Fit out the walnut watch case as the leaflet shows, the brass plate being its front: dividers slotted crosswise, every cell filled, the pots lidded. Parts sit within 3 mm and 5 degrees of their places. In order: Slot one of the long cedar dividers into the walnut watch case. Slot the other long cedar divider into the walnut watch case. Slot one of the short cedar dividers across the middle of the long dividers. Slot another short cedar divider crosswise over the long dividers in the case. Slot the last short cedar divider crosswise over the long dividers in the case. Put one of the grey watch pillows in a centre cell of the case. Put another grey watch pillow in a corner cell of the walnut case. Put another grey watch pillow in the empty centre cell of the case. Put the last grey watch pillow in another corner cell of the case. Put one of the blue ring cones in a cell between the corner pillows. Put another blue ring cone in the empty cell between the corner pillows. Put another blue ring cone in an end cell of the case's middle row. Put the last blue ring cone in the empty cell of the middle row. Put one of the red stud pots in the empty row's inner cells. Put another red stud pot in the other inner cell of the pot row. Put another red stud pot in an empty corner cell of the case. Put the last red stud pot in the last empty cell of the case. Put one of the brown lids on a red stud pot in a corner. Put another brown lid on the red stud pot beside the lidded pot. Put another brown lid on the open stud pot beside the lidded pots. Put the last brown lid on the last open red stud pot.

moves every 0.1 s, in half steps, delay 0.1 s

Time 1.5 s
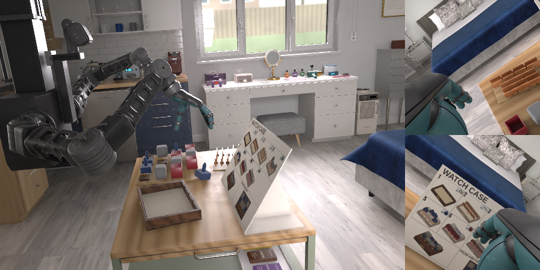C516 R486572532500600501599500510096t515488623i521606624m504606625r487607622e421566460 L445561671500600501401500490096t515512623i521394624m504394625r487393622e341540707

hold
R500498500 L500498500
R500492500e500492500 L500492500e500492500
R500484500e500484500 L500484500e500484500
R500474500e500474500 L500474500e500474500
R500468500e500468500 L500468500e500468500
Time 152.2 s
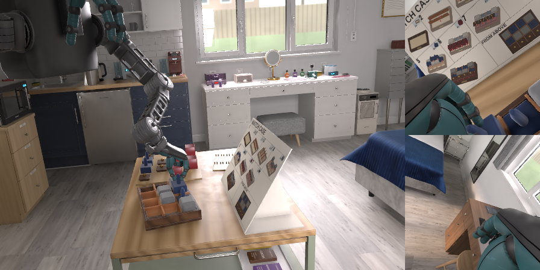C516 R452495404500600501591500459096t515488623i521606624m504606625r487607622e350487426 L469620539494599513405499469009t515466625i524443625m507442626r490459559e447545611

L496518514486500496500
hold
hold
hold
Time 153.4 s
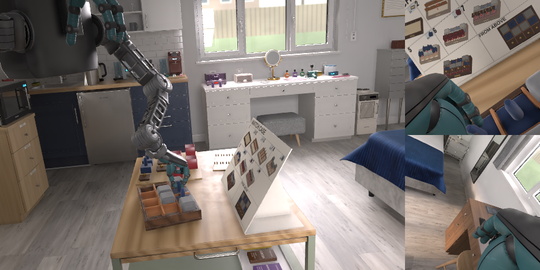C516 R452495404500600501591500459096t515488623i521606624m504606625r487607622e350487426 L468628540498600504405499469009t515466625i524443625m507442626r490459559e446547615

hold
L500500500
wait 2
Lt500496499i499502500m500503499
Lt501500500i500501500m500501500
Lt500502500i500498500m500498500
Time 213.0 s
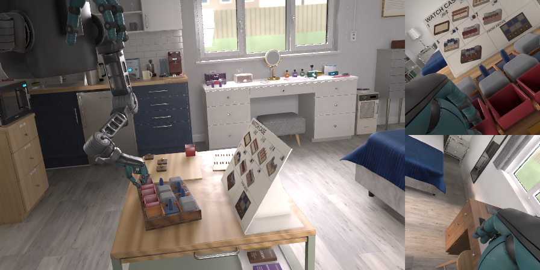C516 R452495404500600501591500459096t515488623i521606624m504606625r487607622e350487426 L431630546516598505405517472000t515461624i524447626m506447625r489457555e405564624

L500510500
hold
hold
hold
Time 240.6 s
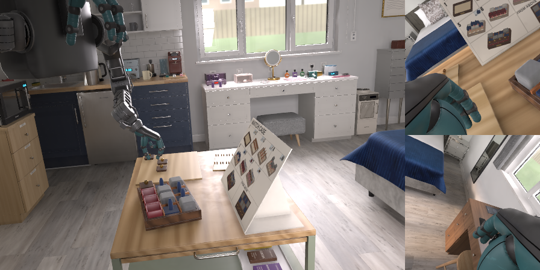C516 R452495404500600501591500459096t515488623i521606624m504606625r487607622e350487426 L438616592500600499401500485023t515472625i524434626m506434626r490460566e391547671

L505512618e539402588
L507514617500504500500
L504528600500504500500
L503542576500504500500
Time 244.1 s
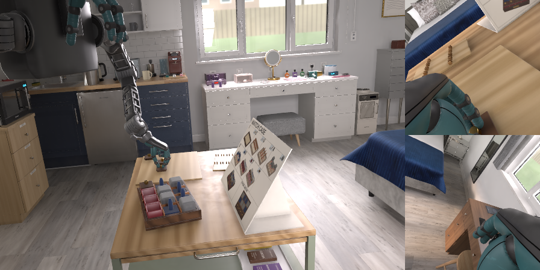C516 R452495404500600501591500459096t515488623i521606624m504606625r487607622e350487426 L441636620500600500400500492008t516466625i524444625m507442626r490460563e397532686

L501406481505496497500
L499410448505494497500
L500432416507492496500t499492498i500503499r500500499e483552461
L502462390506492494500e473590428
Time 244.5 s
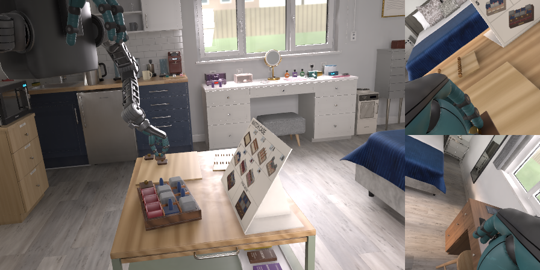C516 R452495404500600501591500459096t515488623i521606624m504606625r487607622e350487426 L441620616502600502401502490008t516466625i524444625m507442626r490459561e398528689

L502482378504494495500r500499498e471602404
L501492376504496495500e475600391
L501494376504496495500t500492498e483588384
L501494376504494495500e490576378
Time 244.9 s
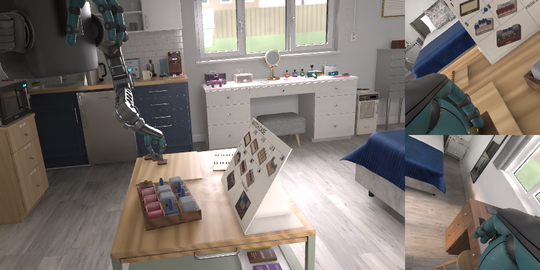C516 R452495404500600501591500459096t515488623i521606624m504606625r487607622e350487426 L441615593504600507401505485008t515466625i524445625m507442626r490458559e392547672

L499494377504494495500e496564375
L499494377504494495500e499552373
L500496379504496495500e504540373
L500496379504494495500e507528371
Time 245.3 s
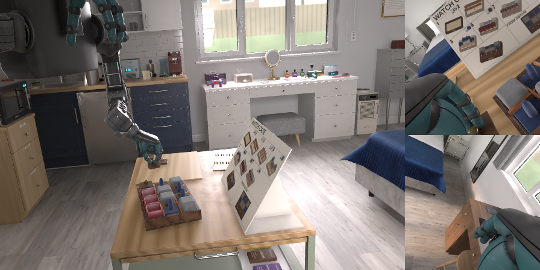C516 R452495404500600501591500459096t515488623i521606624m504606625r487607622e350487426 L441615569507599510402509481007t515466625i524445625m507442626r490458559e391560646

L500494379504494495500e510518372
L499500385503494496500
L499510394503496496500e525500386
L497526420504496498500e542494414
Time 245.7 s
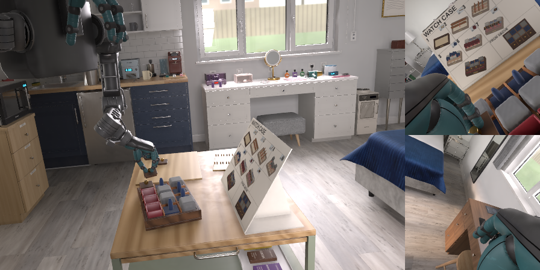C516 R452495404500600501591500459096t515488623i521606624m504606625r487607622e349487426 L441615544509599514403512477007t515466625i524445625m507442626r490458559e392564620

L502538453504496498500e546494446
L502538483e531496474
L499522498e516498491
L497506499500500500500e504500500
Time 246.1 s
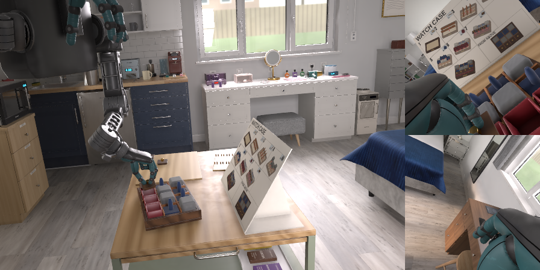C516 R452495404500600501591500459096t515488623i521606624m504606625r487607622e350487426 L441621533510598517404514474007t515466625i524445625m507442626r490458559e399563607

hold
hold
L500502500501502502500
L499506498502502504500e514498497
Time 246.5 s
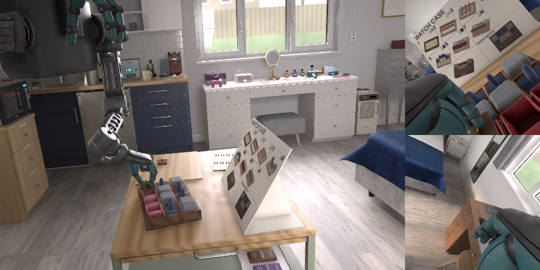C516 R452495404500600501591500459096t515488623i521606624m504606625r487607622e350487426 L440622533510598517404514474007t515466625i524445625m507442626r490458559e400563607

L499512498e520498496
L501514497e520498496
L497512495e514498492
L494506489e513496491
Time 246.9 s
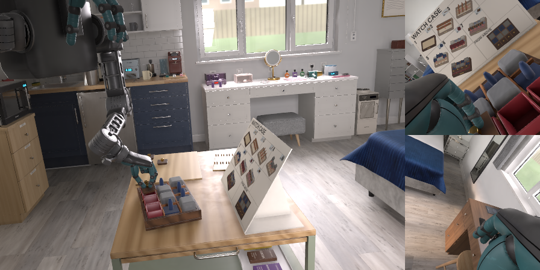C516 R452495404500600501591500459096t515488623i521606624m504606625r487607622e350487426 L440624533509598518404513475007t515466625i524445625m507442626r490458559e403563607

L496504493490500507500e518498508
L502508504482500512500e516504534
L506512515475502516500
L506512515476502515500
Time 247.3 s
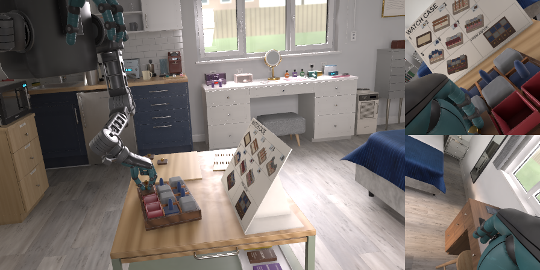C516 R452495404500600501591500459096t515488623i521606624m504606625r487607622e350487426 L440625532505599512404508474007t515465625i524445625m507441626r490458559e406563608

L503506510485500510500
L502502504493500504500
hold
hold
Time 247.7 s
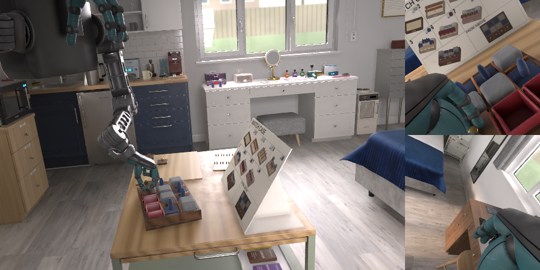C516 R452495404500600501591500459096t515488623i521606624m504606625r487607622e350487426 L440627533498600500403498474007t515465625i524445625m507441626r490458559e406564616

hold
Lt500497499i500501500m500503499
Lt500501500i500501500m500501500
Lt500502500i500498500m500498500
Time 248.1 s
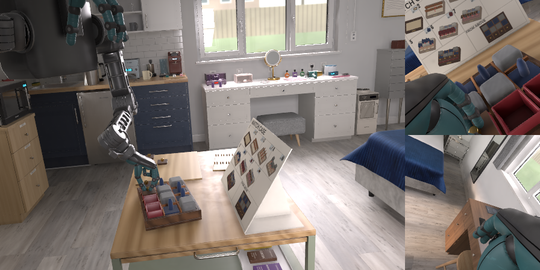C516 R452495404500600501591500459096t515488623i521606624m504606625r487607622e350487426 L440627533498600500403498475008t516466625i525444626m507441626r490458559e406564616

Lt500504500i500496500m500495500
Lt500507500i501490500m500492500r500501502
Lt500505500i499490500m500493499r500501504
Li499494500m500497499r500501505
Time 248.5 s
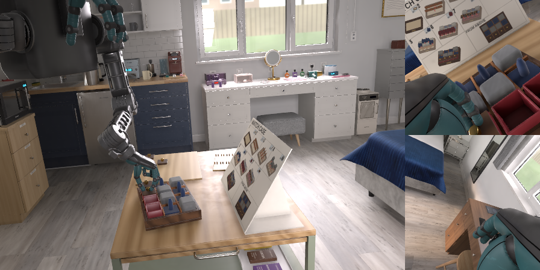C516 R452495404500600501591500459096t515488623i521606624m504606625r487607622e350487426 L440627533498600500403498475019t516471625i525438626m507435626r490458560e406564616

Lm500500499r500501505
Lt500499500
Lm500501500
hold
L500496500
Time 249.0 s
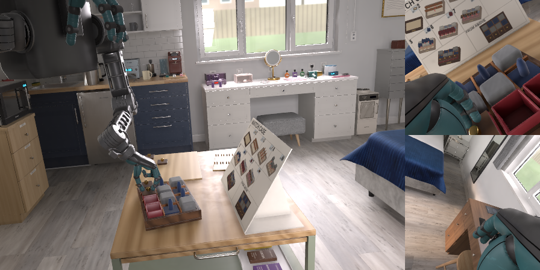C516 R452495404500600501591500459096t515488623i521606624m504606625r487607622e350487426 L440627533498600500403498475022t516472625i524434625m507434625r490460565e406564616

L500480500
L500456500
L501440518
L499440548500502500500
